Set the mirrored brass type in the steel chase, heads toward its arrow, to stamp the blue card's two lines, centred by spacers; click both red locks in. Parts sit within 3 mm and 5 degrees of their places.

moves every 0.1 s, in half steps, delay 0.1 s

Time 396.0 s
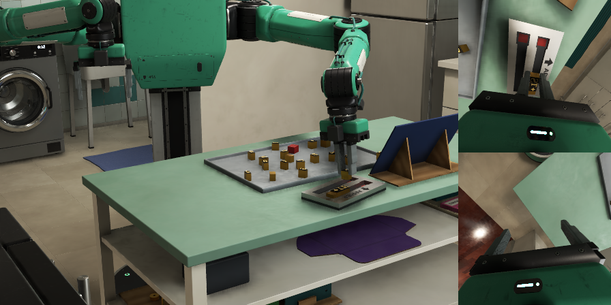C517 R421595673500600500599500513110e338553712 L570639643510599491570487430020e584568738

hold
hold
L500498503
hold
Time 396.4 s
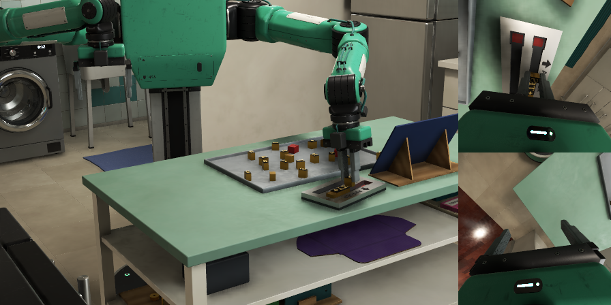C517 R421595673500600500599500513110e338553712 L571642642510599490570486430020e583569737

L497502502
L497506502
L498508504
L500504503
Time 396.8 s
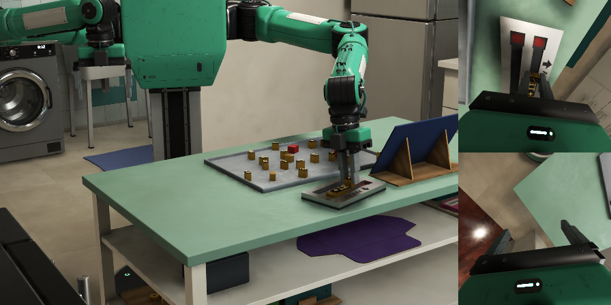C517 R421595673500600500599500513110e338553712 L571643642510599491570487430020e583570737

L500502503
L498500504
L498500504501500502500
L500504503507500507500
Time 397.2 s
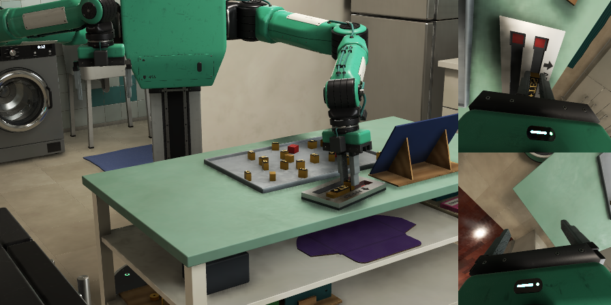C517 R421595673500600500599500513110e338553712 L571644642510599490570486430020e583571737

L498508501514500512500
L497508500514500512500
L496506498510502510500
L496502498
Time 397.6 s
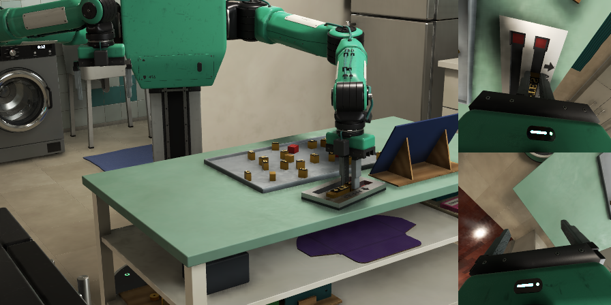C517 R421595673500600500599500513110e338553712 L571646641502600499571497429020e579573734

L494498499
L494496499e486496490
hold
hold
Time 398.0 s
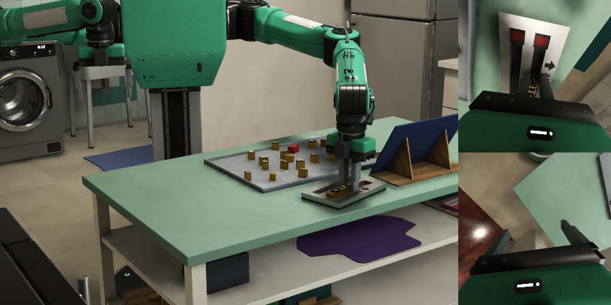C517 R421595673500600500599500513110e338553712 L570647641500600500570500429020e577573732

hold
hold
L498498501498500501514
hold
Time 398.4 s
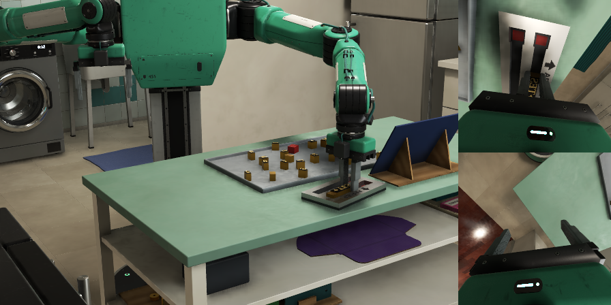C517 R421595673500600500599500513110e338553712 L570647641500600500570500429021e576573732

hold
hold
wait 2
L498484504
L497462507
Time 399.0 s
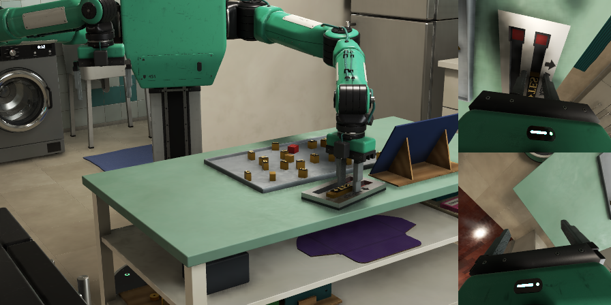C517 R421595673500600500599500513110e338553712 L570647640500600500570500429034e577573732

L486446525
L466446556
L449460581502502499500e554474550
L439478598502502499500e551484549
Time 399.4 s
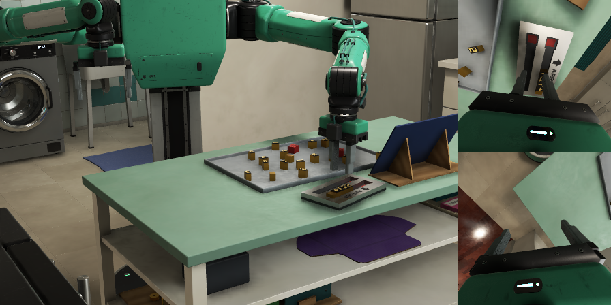C517 R421595673500600500599500513110e338553712 L565636648500600499570500429034e583568737

L434494602e547492553
L433502603e538496544
L433502603501502502500
L436504601
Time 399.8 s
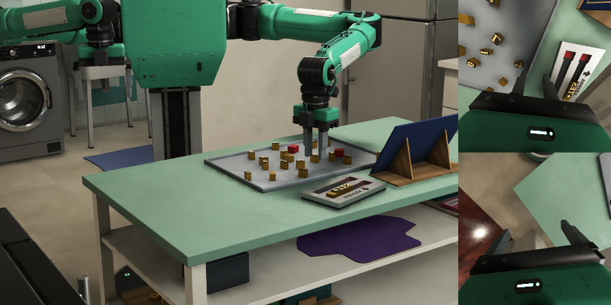C517 R420595673500600500599500513110e338553712 L551635670501600499569499428034e595565749

L442502592503502500500
L450506581
L459508563
L469514546
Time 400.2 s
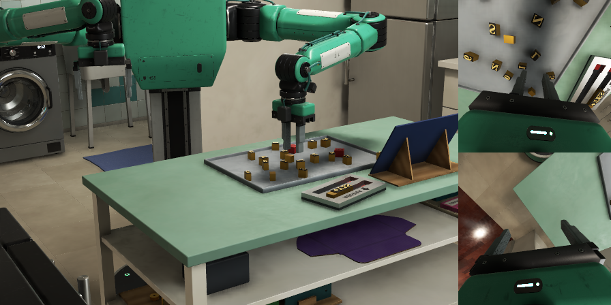C517 R421595673500600500599500513110e338554712 L539636688500600500569499427034e600566756

L481514528e500500500
L492506513500502500500
hold
hold
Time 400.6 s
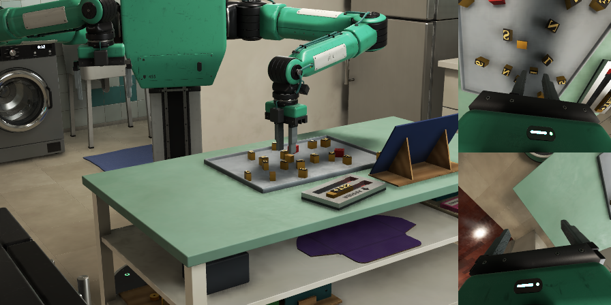C517 R421595673500600500599500513110e338553712 L536638693500600500568500427034e601566757

hold
L500512503500498500500
L500524503
L500530503500498500500
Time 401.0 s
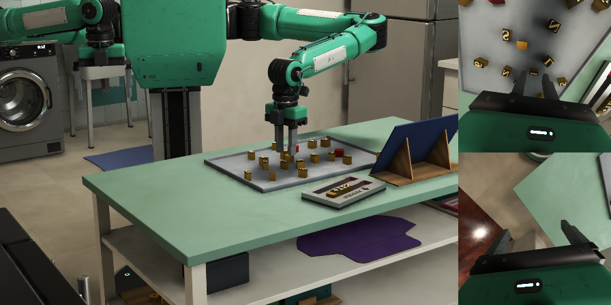C517 R421595673500600500599500513110e338553712 L536640693500600500569500427034e601566757

L498532504
L498526504
L498516501
hold
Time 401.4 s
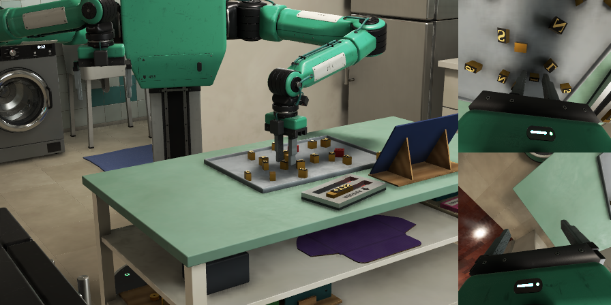C517 R421595673500600500599500513110e338553712 L536647694500600500569500428034e600569757

hold
hold
L501498502500500500466
hold
hold
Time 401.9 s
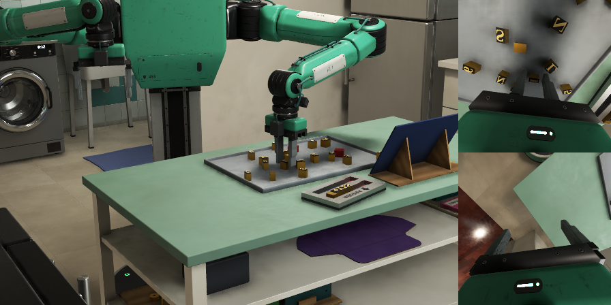C517 R421595673500600500599500513110e338553712 L536647693500600500569500428024e600570757

hold
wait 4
L498484501
L502460499
L517446479499500498500
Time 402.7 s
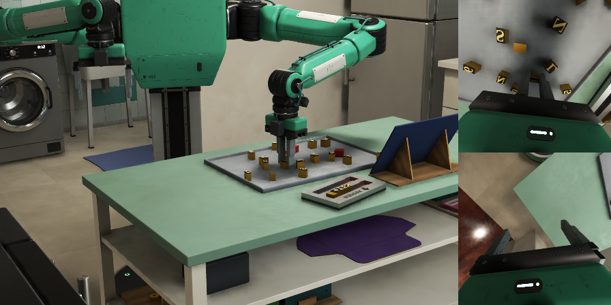C517 R421595673500600500599500513110e338553712 L536646693500600500569500428020e600570757

L541448447496500498500
L562462421495498496500e490478482
L571480406494498495500
L574490400493498493500
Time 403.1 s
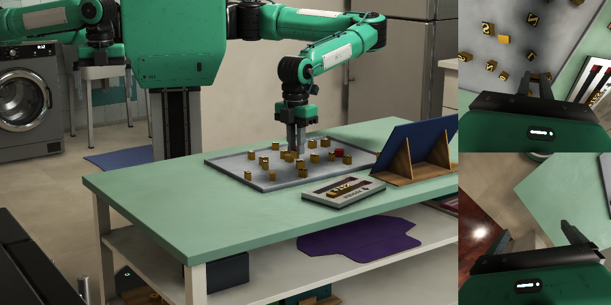C517 R420595673500600500599500513110e338553712 L544636683502600498569497428020e600565756

L577496400493498493500
L575498404493500493500
L570502408493500493500e462504456
L562508418494500495500e459504455
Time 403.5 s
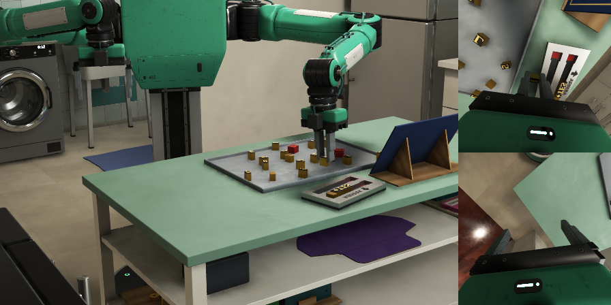C517 R421595673499600500599500513110e338553712 L561636660506600494570492429020e594566748

L551514433494500495500
L536522453
L519526475496498498500
L507522493
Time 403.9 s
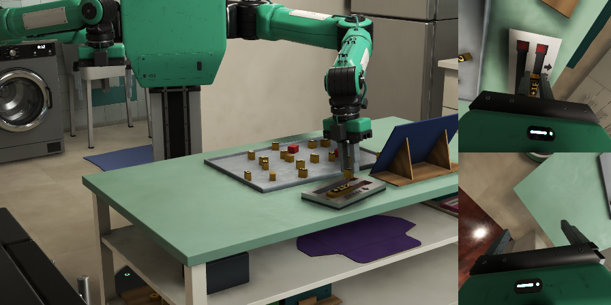C517 R421595673500600500599500513110e338553712 L572639645509599491569487429020e587567740

L501510502
hold
L498498501
hold
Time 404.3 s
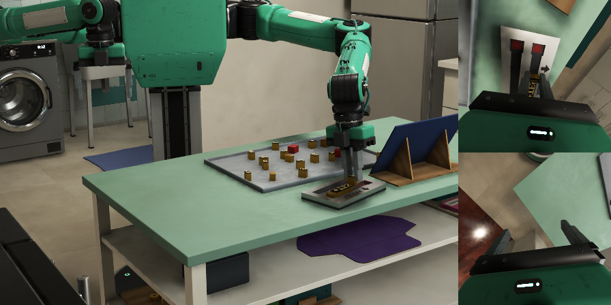C517 R421595673500600500599500513110e338553712 L573642644510599490570486430020e586569740

L498502501
L498506501
L497508502
L498506504
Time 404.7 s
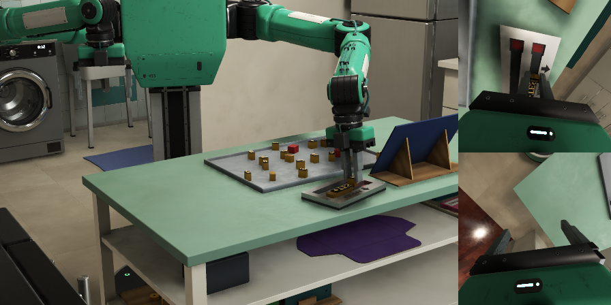C517 R421595673500600500599500513110e338553712 L573643644510599490570486430020e585570739

hold
L498500504
L498502504504500502500
L500504503507502507500
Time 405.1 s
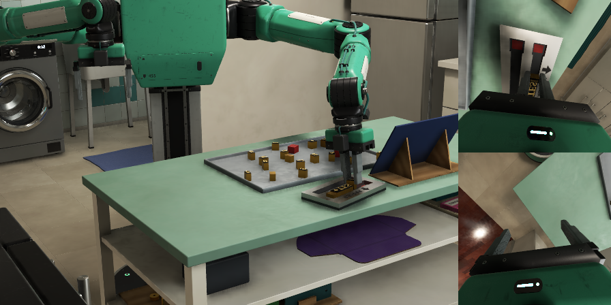C517 R421595673500600500599500513110e338553712 L573644644510599490570486430020e585570739

L498508501511502512500
L497508500512500514500
L496506498510500510500
L496502498
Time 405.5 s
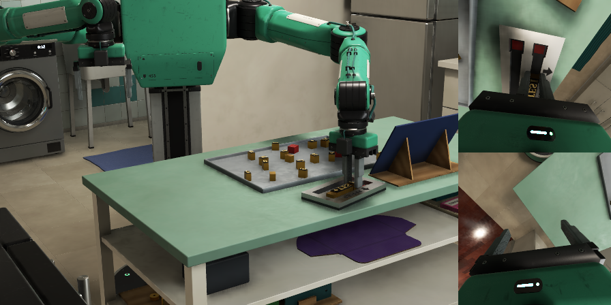C517 R421595673500600500599500513110e338553712 L573646643502600498570497429020e581572736

L494498499
L494498499
hold
hold
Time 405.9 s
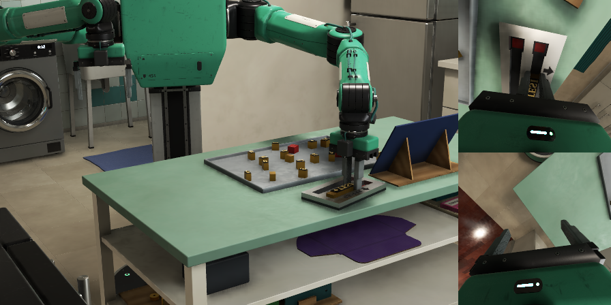C517 R421595673500600500599500513110e338553712 L573647643500600500570500429020e579573735

hold
L496498498500500500514
hold
L497498502
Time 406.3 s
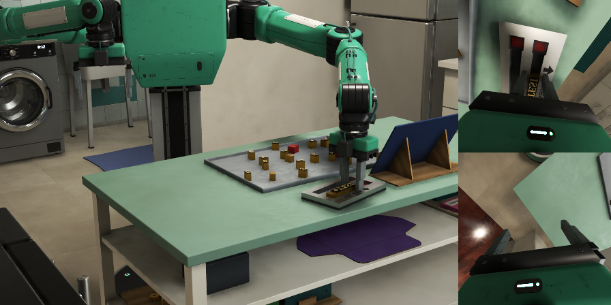C517 R421595673500600500599500513110e338553712 L572647642501600500570500429034e579573734

hold
hold
hold
L500484503
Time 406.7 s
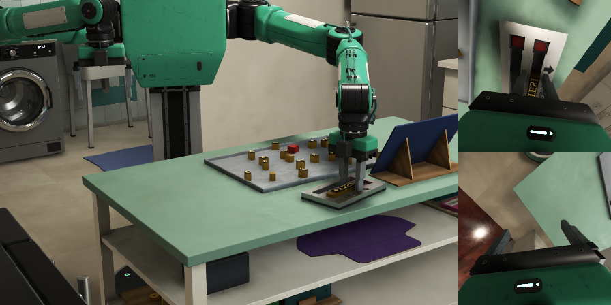C517 R421595673500600500599500513110e337553712 L572647642500600500570500429034e579573734

L497460507500498500500
L486444529500484500500e526470516
L470446565500462500500e552466544
L457460596500444500500e566476566
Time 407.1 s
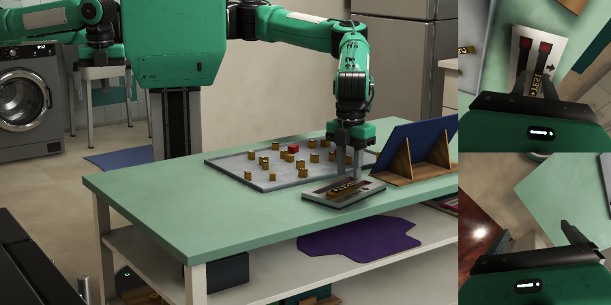C517 R420595673500600500599500513110e338553712 L570639646500600500576500436034e583569737

L450478610500436500500e560484565
L445494617501432502500
L445502617501430502500
L445502617501430502500
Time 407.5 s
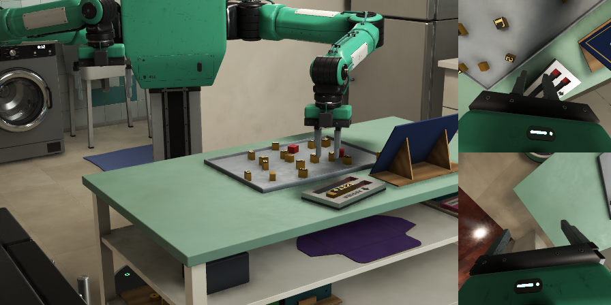C517 R421595673500600500599500513110e338553712 L559635670500600499598499479034e597565752

L444504619503430500500
L445502617503430500500e524502544
Re505502497 L445502614501432502500e523496543
L449504606501438502500
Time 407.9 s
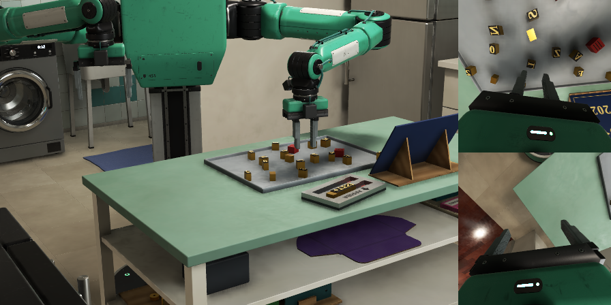C517 R421594673500600500599500513110e338553712 L547635695501600499595500531034e605566765

L455508592503446500500
L464508574501456502500
L474514554500468500500
L484512533500480500500
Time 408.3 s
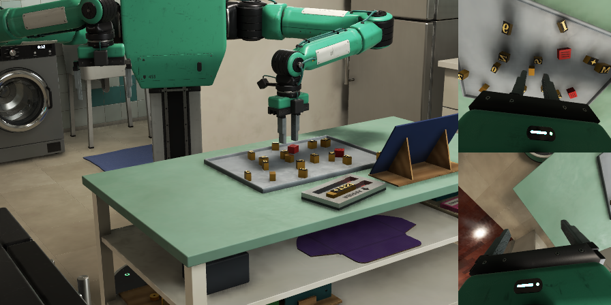C517 R421595673500600500599500513110e338553712 L538637713500600499577500564034e608566772

hold
L498500504
hold
hold
L500512503
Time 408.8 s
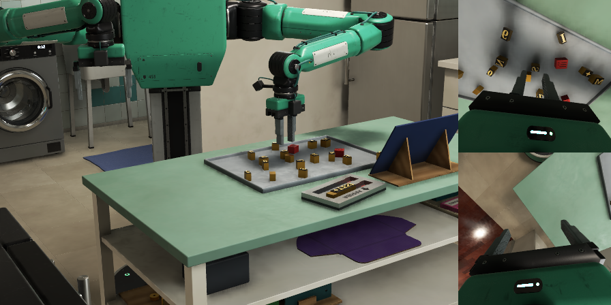C517 R421595673500600500599500513110e338553712 L537638716500600499573500568034e609567773

L500524503
L498532501
L500532500
L500524503
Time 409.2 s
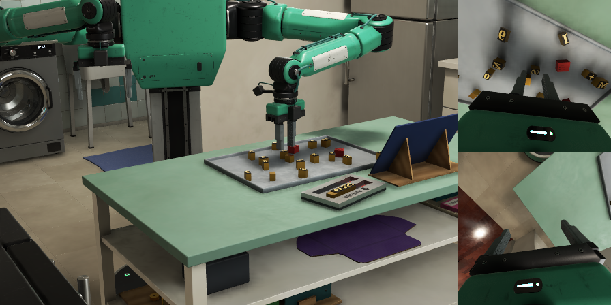C517 R421595673500600500599500513110e338553712 L537643716500600500573500568034e608569773

L500514503500500500500
L498506501
hold
hold
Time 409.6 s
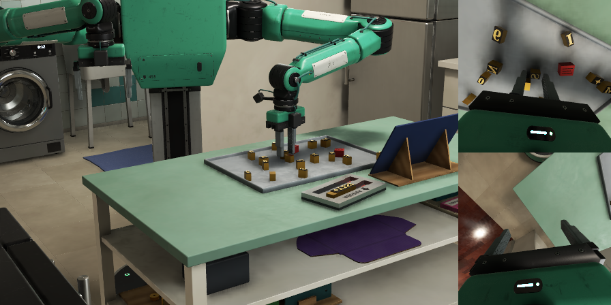C517 R421595673500600500599500513110e338553712 L537647716500600500573500568034e608571772

hold
L500498503500500500466
hold
hold
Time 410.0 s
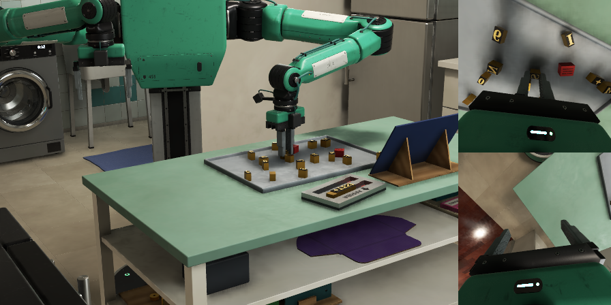C517 R421595673500600500599500513110e338553712 L537647716500600500573500568020e608571772

hold
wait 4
L502484499500498500500
L502458496500496500500e500480497
L515444473502482499500
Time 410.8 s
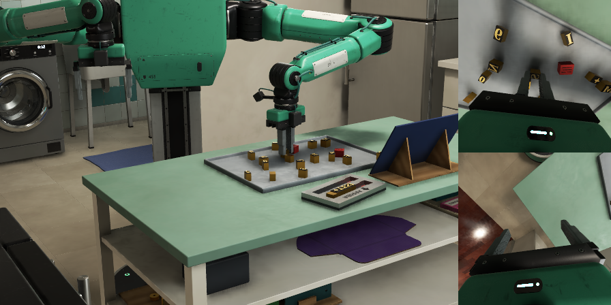C517 R421595673500600500599500513110e338553712 L537645716500600500573500569020e608571772

L536448436503456498500
L551462406505438497500
L558480391505430497500
L562494389505426497500e471498445
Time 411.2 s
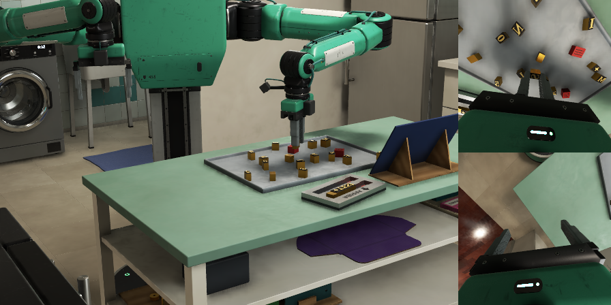C517 R421595673500600500599500513110e338553712 L546636700501600504544496590020e607567768

L562498389505424497500e466500441
L562498389504424499500e460502433
L560500387504426499500e451508427
L559498388504428499500e444510427
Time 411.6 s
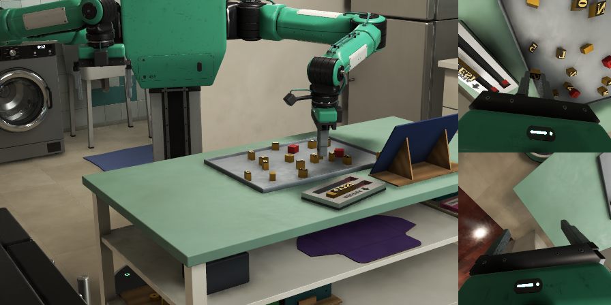C517 R421595673499600500599501513110e338553712 L560636675498600509488491599020e600566756

L557500392503428500500e435510421
L550508404503436500500e428516421
L541514418503446500500e423516424
L529520443500462500500
